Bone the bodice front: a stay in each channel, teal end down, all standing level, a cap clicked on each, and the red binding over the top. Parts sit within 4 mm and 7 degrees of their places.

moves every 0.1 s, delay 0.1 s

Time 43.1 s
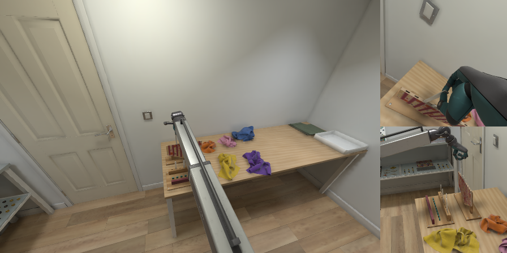C530 R472650468502600494486506599000t518541603i520552602m507533570r492529565l483531557e487602420

R500543501
R500539501
R500531501
R500524501t502510494i502491494
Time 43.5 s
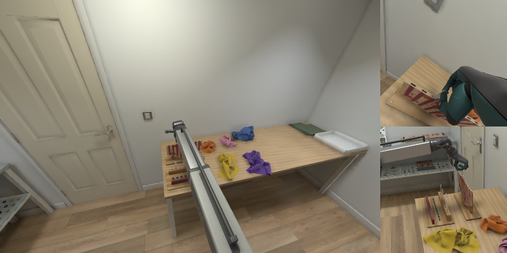C530 R472665468501600493485507599000t518541603i520552602m507533570r492529565l483531557e487614421

R500517500t501500500i500499500r500499500
R500511500t500499500i500501500r500499500
Ri500501500r500500499
Rt500500499i500501500r500501500
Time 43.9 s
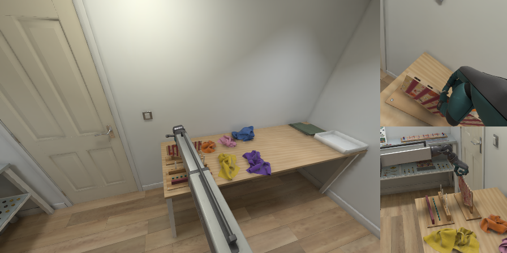C530 R472674468501600493485507599000t517539604i520553603m507533570r492528565l483531557e487621421

Rt500499500i500501500
Rt500495500i499505501m500500501l500500501
Rt500490501i498511502m500500503r499501506l499501504
Rt500491502i498509502m500502511r499501507l499500508
Rt500497500m500501507r499501504l500500510
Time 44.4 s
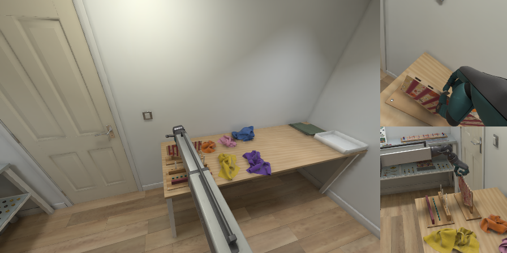C530 R472674468501600493485507599000t517534604i519559604m507533571r492529567l483532558e487621421

R501492500t500501499i500501500m499503510r500501507l500501508
R502481500t500503499i500499500m499502507r500500504l500500504
R511476495m500502507r500501503l500501504
R524476487m500501503r500501502
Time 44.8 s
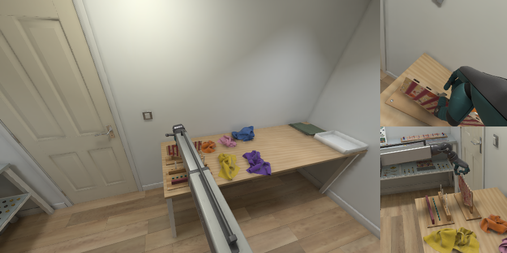C530 R472670468501600494485507599003t517531604i518564605m506535583r492530576l482532568e487618421

R535483482m500501502
R542494479
R545502478
R546506478
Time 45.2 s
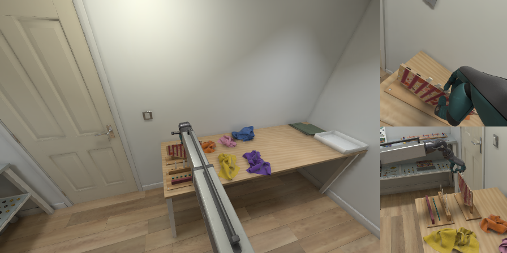C530 R488663460501600494485506599002t517532604i518563605m506536586r492531578l482532570e504613410

R546510478
R544513480
R543515481500500499500
R541515482
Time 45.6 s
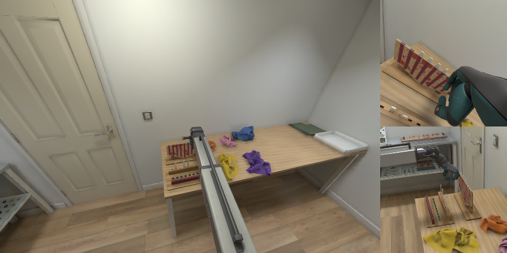C530 R508668450501600494485506599002t517532604i518563605m506536586r492531578l482532570e521617400

R535512485
R525509490
R514505494
R505502498
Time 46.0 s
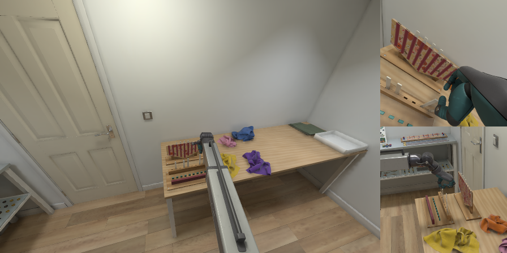C530 R522673444501600494485506599002t517532604i518563605m506536586r492531578l482532570e531621395

hold
hold
hold
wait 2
R500507501
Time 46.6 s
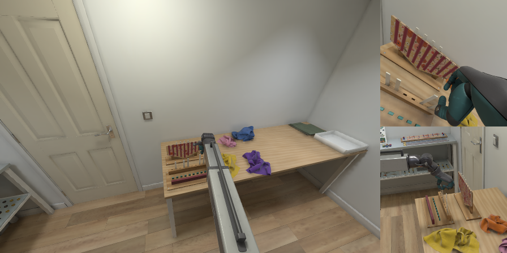C530 R522673444501600494485506599002t517532604i518563605m506536586r492531578l482532570e531621395

R500515501
R500521501
R500524501500500499500t500501500i500498499
R500521501t501504500i501495499
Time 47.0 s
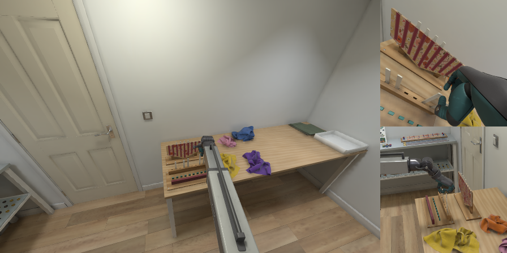C530 R522681444502600494485506599002t517532604i518563605m506536586r492531578l482532570e530628395

R500515501
R500507501t500504500i501496499
Ri501495499
Rt500502500
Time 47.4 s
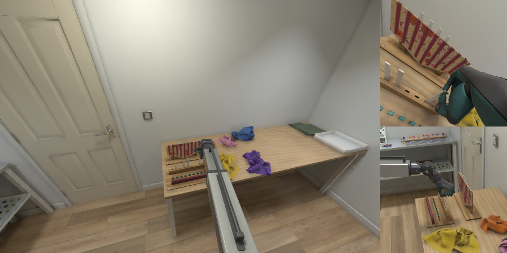C530 R522685444502600494485506599000t518537604i519557603m506536586r492531578l482532570e530631395

Rt500502500i500496499
Rt500503500i500497499
Rt500503500
Rt501502498i501496498r500500499
Rt501510493i502490493m500499497r500499496l501499497
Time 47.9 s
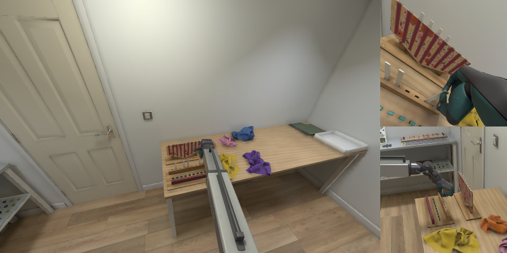C530 R522685444502600494485506599000t517540605i520554603m506536586r492531578l482532570e530631395

Rt503516487i504485487m500498496l501499496
Rt503518487i504485487m500498496r500499496l502499496
R501498500t503519487i504484487m500498496r500499496l502500496
R501489500m500498496r500499496l501500496
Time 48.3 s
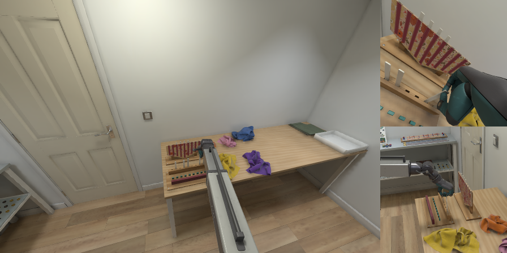C530 R522685444502600494485506599000t518540603i520552602m506535583r492530575l483531566e530631395

R500477501t503519486m500499496r500499496l501499496
R500464501m500499496r500499496l501499496
R500456502m500499496r500499496l500500496
R499452506m500499496r500499496
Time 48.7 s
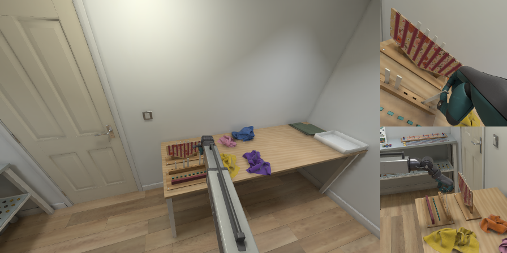C530 R522673444502600494486506599000t518540603i520552602m506533577r492529570l484530560e530619395

R496452512m500499496r500499496
R493455518
R491458524m500500497r500500497l500500499
R490459527
